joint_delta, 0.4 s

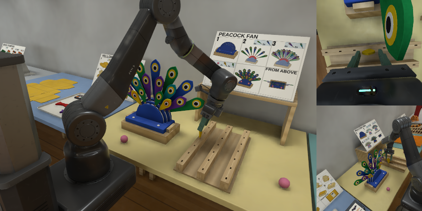R joints 30 44 79 15 66 -127, 487 -254 113, -1 28 -96, 100 0 -1, 54. Torso joints 418. Base. Camera -319 -504 557, 79 47 -40, 53 -85 3

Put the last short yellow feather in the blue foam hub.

R499501505501494501500 B500500500
